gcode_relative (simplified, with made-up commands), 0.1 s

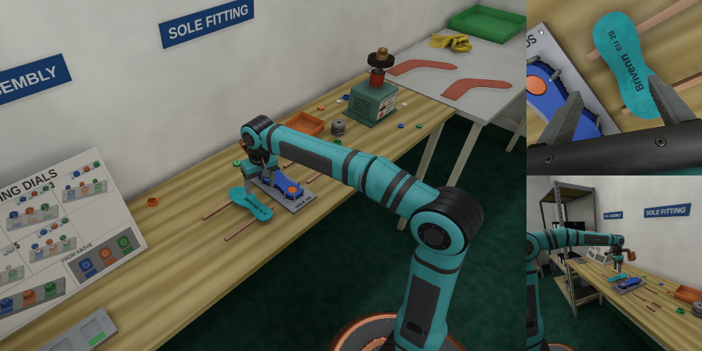R 666 -115 97, 0 -1 -100, 51 86 0, 76. Camera 176 638 976, 39 -62 -68, -85 -53 -1

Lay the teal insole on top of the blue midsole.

G91 G1 X2.4 Y3.1 Z-3.5 A0.2 B-0.1 C2.4 S75.9
